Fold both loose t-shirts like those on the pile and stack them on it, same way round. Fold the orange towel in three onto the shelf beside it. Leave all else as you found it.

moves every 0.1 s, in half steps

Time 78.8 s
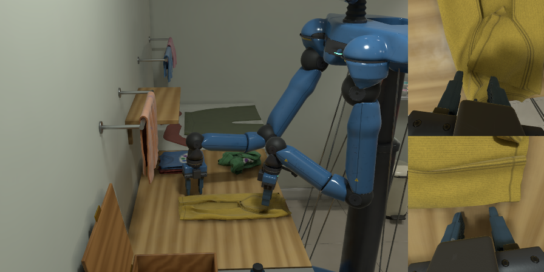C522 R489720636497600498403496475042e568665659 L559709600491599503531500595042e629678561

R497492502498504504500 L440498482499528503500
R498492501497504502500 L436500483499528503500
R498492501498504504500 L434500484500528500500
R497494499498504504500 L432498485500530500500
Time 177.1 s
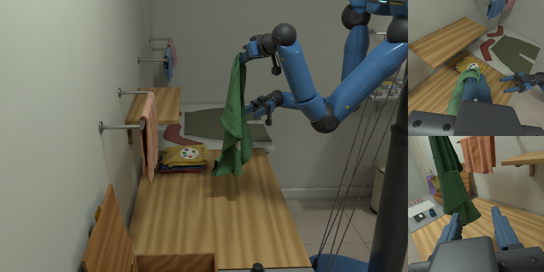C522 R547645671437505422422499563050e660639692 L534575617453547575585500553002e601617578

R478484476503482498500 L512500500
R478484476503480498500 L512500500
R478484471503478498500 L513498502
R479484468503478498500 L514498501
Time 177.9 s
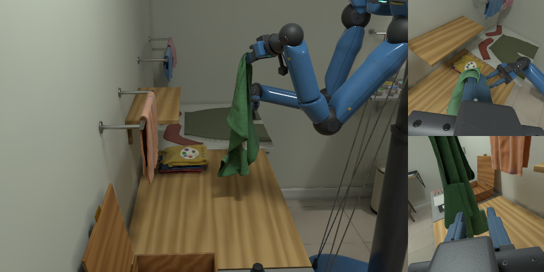C522 R537638658466511407406500535036e636636697 L539575618453547575585500553002e603619578

R483484461504478500500 L513500499
R483484461506480499500 L514500501
R485484460506480499500 L514498501
R489484458506480499500 L514498501
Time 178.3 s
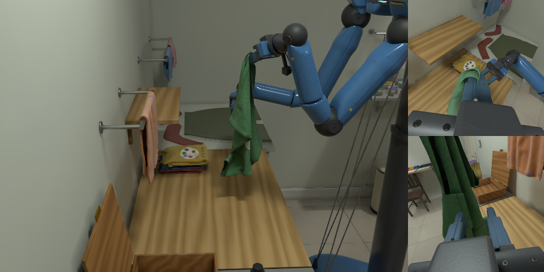C522 R534634649481515403402499519036e624633697 L542575618453547575585500553002e604620578

R490486460504482500500 L512500500
R489488462504484500500 L512500500
R490490464504484500500 L512498500
R492490467504486500500 L510498501
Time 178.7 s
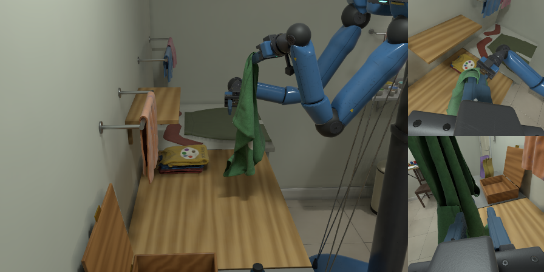C522 R531632640494518402400499506036e614628695 L545575618453547575585500553002e605621578

R494490471504488500500 L507500500
R496492474504490500500 L507500500
R497492479502492499500
R500496488 L504498500
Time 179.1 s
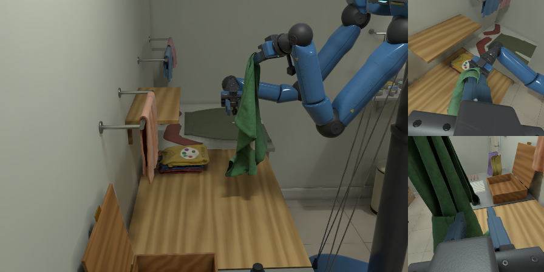C522 R530630634503521402400500497036e608625693 L546575618453547575585500553002e606621578

hold
R500500500
hold
hold
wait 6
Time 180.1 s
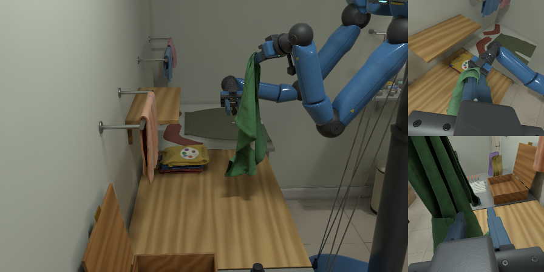C522 R530630634503521402400500497036e608625692 L546575618453547575585500553002e606621578

R502500492500500500503
R501502483
R501504474
R500504469501500502495
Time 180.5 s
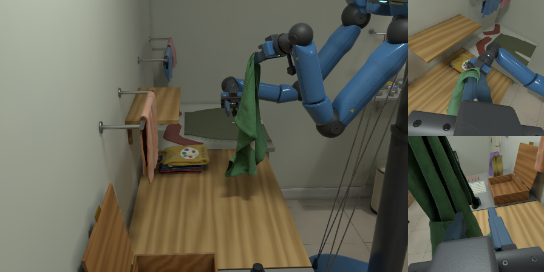C522 R530630631503521402400500497039e608625691 L546575618453547575585500553002e606621578

R501506467
R502506464500500500500
R501506462500500500505
R501506462
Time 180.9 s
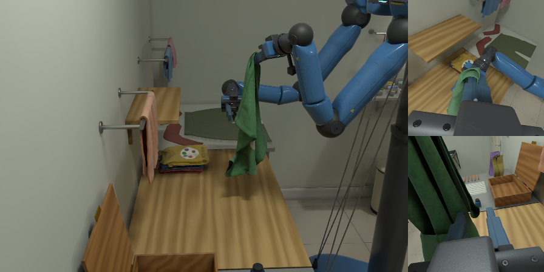C522 R530632623503521402400500497034e608624688 L546575618453547575585500553002e606621578

R500506465
R502506468
R502504476
R500502481
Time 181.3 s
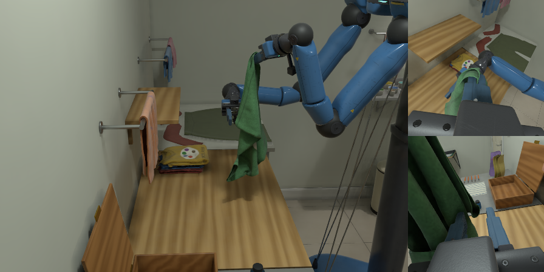C522 R530633615503521402400500497034e607624685 L546575618453547575585500553002e606621578

R501500490
R501500497
hold
hold
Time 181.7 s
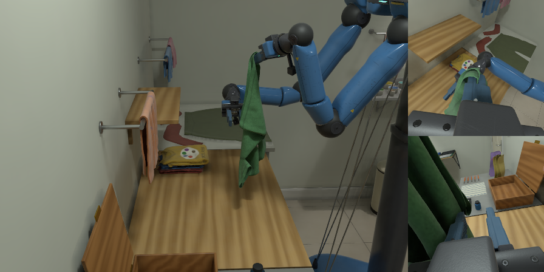C522 R530634614503521402400500497034e607624685 L546575618453547575585500553002e606621578

hold
hold
hold
hold
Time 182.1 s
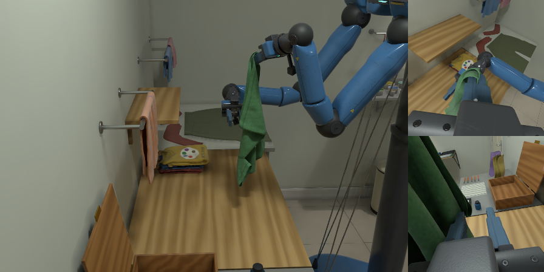C522 R530634614503521402400500497034e607624685 L546575618453547575585500553002e606621578

hold
hold
hold
hold
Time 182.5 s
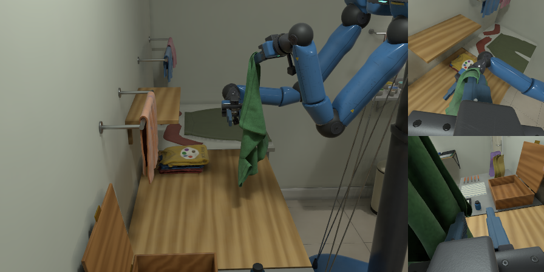C522 R530634614503521402400500497034e607624685 L546575618453547575585500553002e606621578

hold
hold
hold
hold
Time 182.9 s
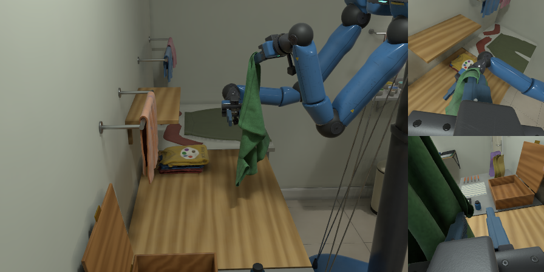C522 R530634614503521402400500497034e607624685 L546575618453547575585500553002e606621578

hold
hold
hold
hold
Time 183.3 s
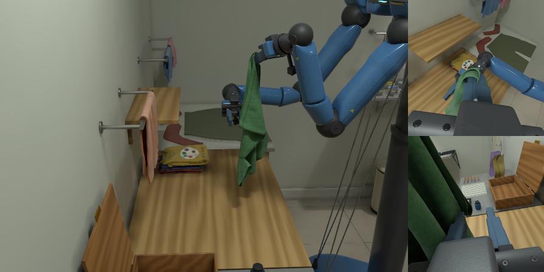C522 R530634614503521402400500497034e607624685 L546575618453547575585500553002e606621578

hold
hold
hold
hold
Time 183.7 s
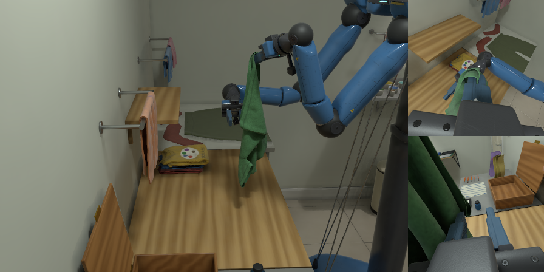C522 R530634614503521402400500497034e607624685 L546575618453547575585500553002e606621578

hold
hold
hold
hold
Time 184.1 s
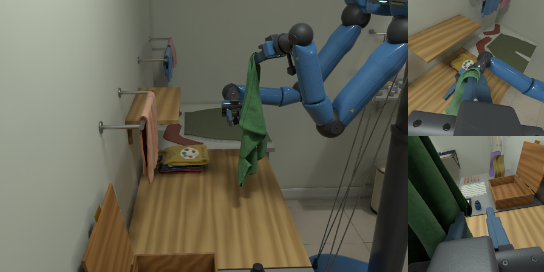C522 R530634614503521402400500497034e607624685 L546575618453547575585500553002e606621578

hold
hold
hold
hold
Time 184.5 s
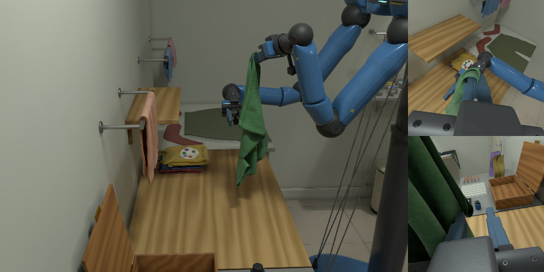C522 R530634614503521402400500497034e607624685 L546575618453547575585500553002e606621578

hold
hold
hold
hold
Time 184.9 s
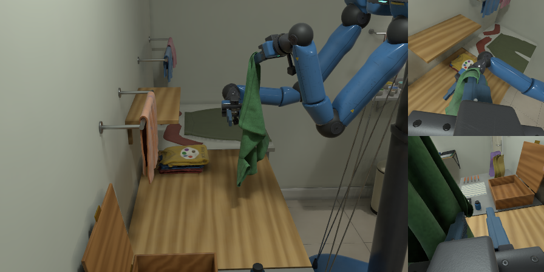C522 R530634614503521402400500497034e607624685 L546575618453547575585500553002e606621578

hold
hold
R500506504497500499510
R500514507
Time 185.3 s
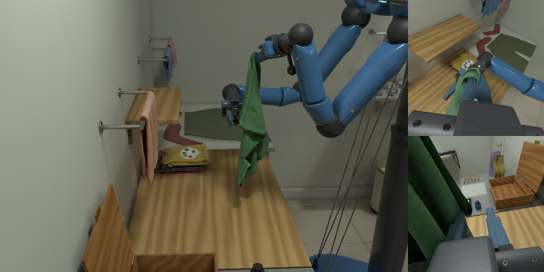C522 R530634614503520402400500497034e607624685 L546575618453547575585500553002e606621578

R496520509496500500500
R493524509493500500500
R490526506493500500500
R488524503495500499500
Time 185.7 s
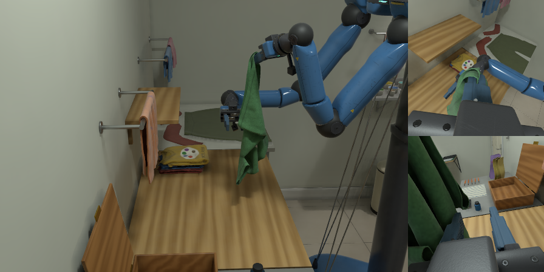C522 R529639616503516401400500497044e605623686 L546575618453547575585500553002e606621578

R486522499496500500500
R484520496496500500500
R479518492496500500500
R478514490
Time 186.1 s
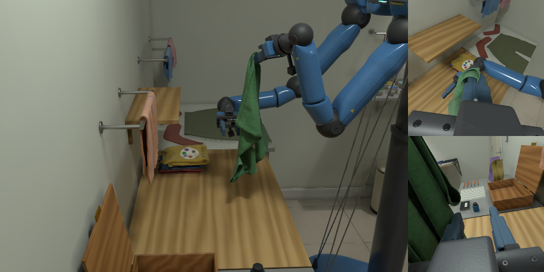C522 R525644615503512401400500497044e599618685 L546575618453547575585500553002e606621578

R481510488497500499500
R485508490
R492504495
hold
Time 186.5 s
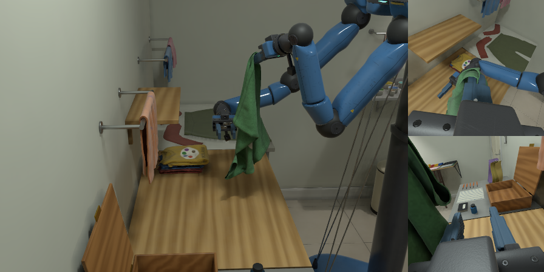C522 R521646613504510401400500496044e594613683 L546575618453547575585500553002e606621578

hold
hold
hold
hold
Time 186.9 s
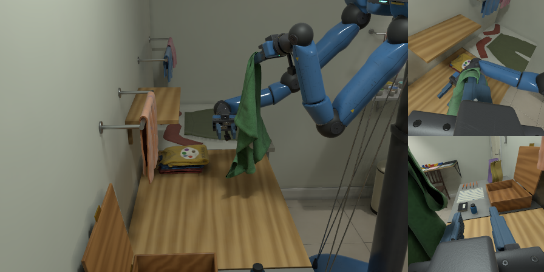C522 R521646613503510401400500496044e594613683 L546575618453547575585500553002e606621578

hold
hold
hold
hold
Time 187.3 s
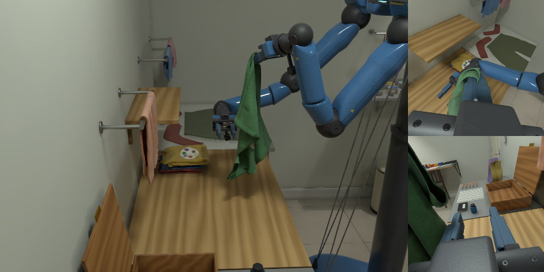C522 R521646613503511401400500497044e594613683 L546575618453547575585500553002e606621578

R504498500
R509500499
R512500500
R514500501
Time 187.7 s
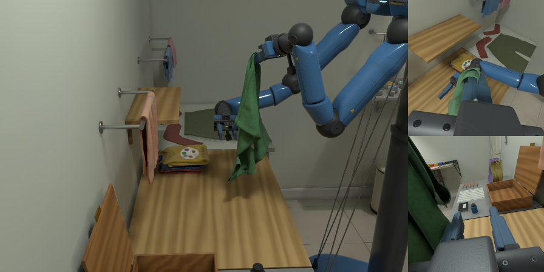C522 R522646613503511401400500497044e596615683 L546575618453547575585500553002e606621578

R517498501
R519498500
R519498500
R519500500
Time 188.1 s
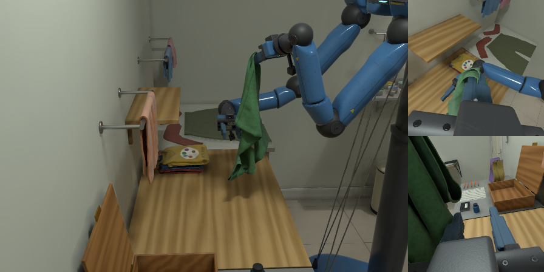C522 R527646613503511401400500497044e601619684 L546575618453547575585500553002e606621578

R517500501
R514498501
R512498500
R512500500
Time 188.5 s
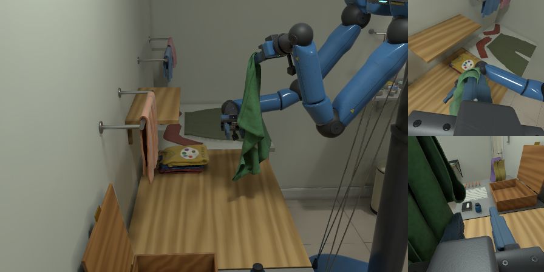C522 R530646613503511401400500497044e605622685 L546575618453547575585500553002e606621578

hold
hold
hold
hold
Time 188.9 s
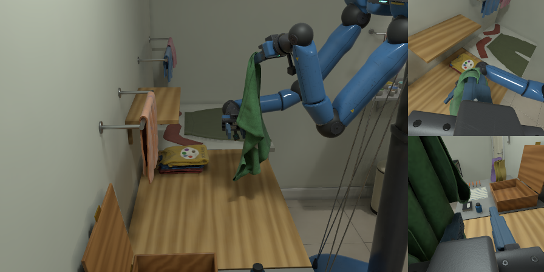C522 R530646613503511401400500497044e606623685 L546575618453547575585500553002e606621578

hold
hold
hold
hold
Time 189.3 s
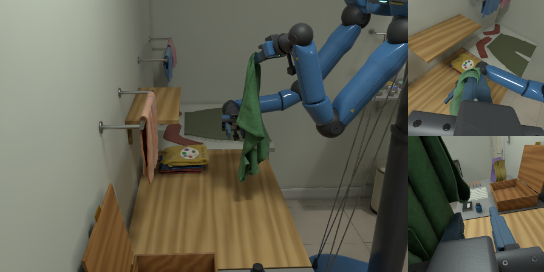C522 R530646613503511401400500497044e606623685 L546575618453547575585500553002e606621578

hold
hold
hold
hold
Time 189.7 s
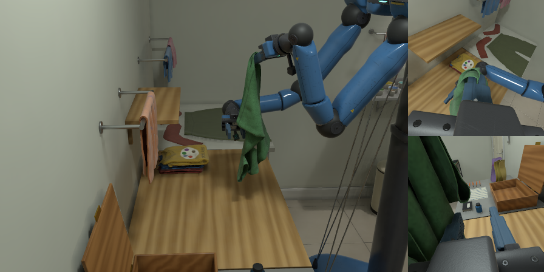C522 R530646613503511401400500497044e606623685 L546575618453547575585500553002e606621578

hold
hold
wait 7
R500494500
R502490499503500501500
